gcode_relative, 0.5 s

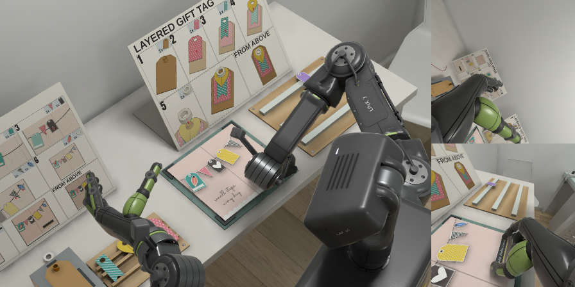R 402 -307 20, 45 -12 -89, -28 -96 -1, 35, tips 16 12 124, 15 80 125, 6 45 65, -10 41 58, -22 41 52. L 416 130 456, 52 -86 5, -83 -48 27, 96, tips 15 12 123, 21 -106 124, 4 -106 125, -13 -107 122, -28 -104 102. Base. Camera -157 639 1389, 39 -52 -76, -84 -55 -5

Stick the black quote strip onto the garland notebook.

T1 G91 G1 X0.9 Y0.3 Z2.7 A0.0 B0.0 C0.0 S46.5
T1 M100 (thumb) 0.0 -17.1 0.8
T1 M100 (index) -0.2 18.5 0.6
T1 M100 (middle) 0.0 -2.0 8.2
T1 M100 (ring) 0.2 -0.2 3.1
T1 M100 (little) -0.4 -1.0 3.3
T2 G91 G1 X0.2 Y0.3 Z-0.1
